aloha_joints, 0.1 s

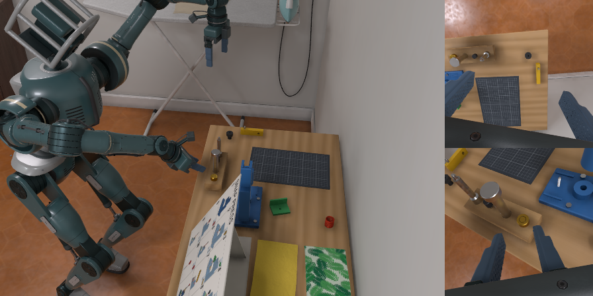R joints 113 19 -127 101 -96 16 -146, 512 54 127, 35 62 -70, 84 -53 -5, 37. L joints -24 138 38 80 132 -100 19, 444 345 382, 0 0 -100, 0 100 0, 110. Torso joints 301. Base. Camera 1119 -1057 1173, -33 72 -61, 90 43 1
[-0.422, 2.404, 0.656, 1.395, 2.299, -1.738, 0.338, 1.00, 1.969, 0.325, -2.212, 1.754, -1.673, 0.271, -2.541, 0.34, 0.301, 0.000, 0.000, 0.000]

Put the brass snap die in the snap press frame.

[-0.422, 2.405, 0.656, 1.394, 2.299, -1.739, 0.338, 1.00, 1.824, 0.282, -2.203, 1.645, -1.885, 0.176, -2.506, 0.34, 0.301, 0.000, 0.000, 0.000]
